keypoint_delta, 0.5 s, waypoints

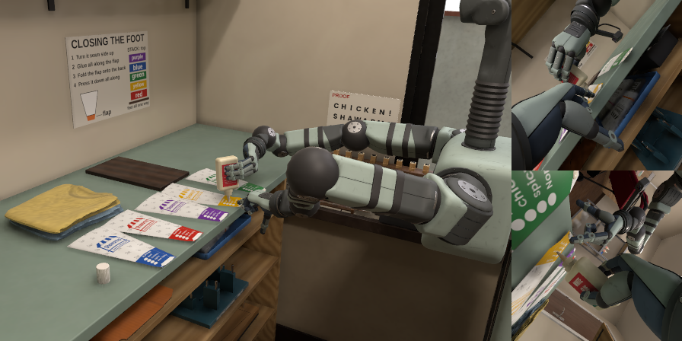R -54 451 1171, -84 25 -49, 50 -2 -87, 23, tips 12 18 105, 17 54 106, 4 53 105, -11 53 103. L 13 548 1124, -37 86 34, 63 51 -59, 61, tips 12 10 103, 13 -91 103, 5 -37 63, -9 -34 55. Base. Camera 1331, 2 35 94, 100 -4 0

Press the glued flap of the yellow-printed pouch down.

R499489500508499488493500514t501516496i500492498m500495498r499498499 L523479501497497501503503496t500499500i500502501m500500500r500500500 B500500500
